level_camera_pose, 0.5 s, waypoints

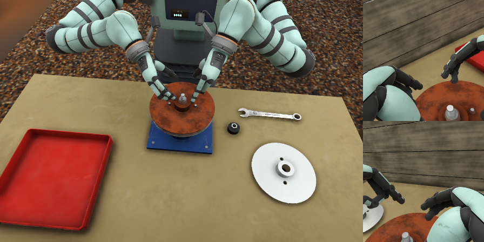R -12 423 399, 76 64 -6, -8 0 -100, 63, tips 13 -1 104, 19 81 105, 5 69 103. L 46 419 393, -44 90 3, 8 0 100, 59, tips 12 11 103, 13 -85 105, 5 -36 63. Base. Camera 638, 2 83 56, 100 -3 0
R497606350576564494492500400063t500500500i500500500m500500500 L511605348456590503508500600059t500500500i500500500m500500500 B500500500

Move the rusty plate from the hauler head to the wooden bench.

R497606350576564494492500400059t500490500i495508499m500467460 Li500496498
